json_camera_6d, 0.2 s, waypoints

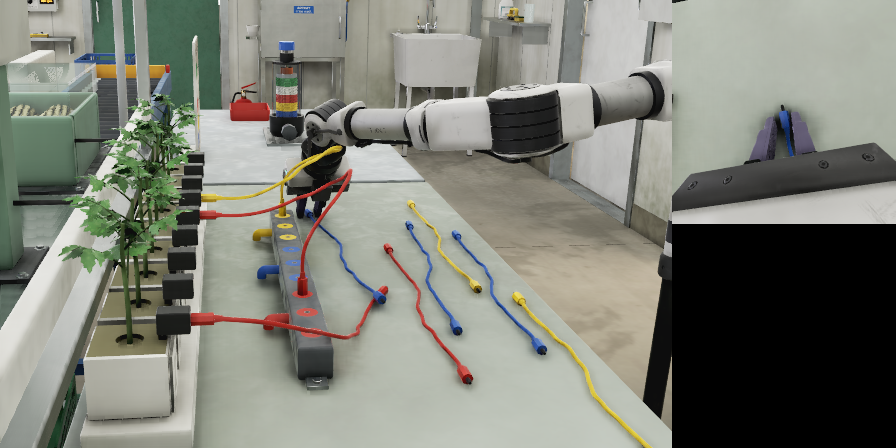R -50 -26 1528, -17 62 76, 96 -7 27, 22. Base. Camera 432, 2 -96 -29
{"arm": {"position": [-0.050, -0.026, 1.528], "rotation": [-0.218, -0.781, 0.585, 0.960, -0.065, 0.271], "gripper": 0.022}, "base": [0.000, 0.000, 0.000]}

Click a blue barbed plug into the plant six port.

{"arm": {"position": [-0.050, -0.025, 1.529], "rotation": [-0.218, -0.780, 0.587, 0.961, -0.066, 0.270], "gripper": 0.000}, "base": [0.000, 0.000, 0.000]}
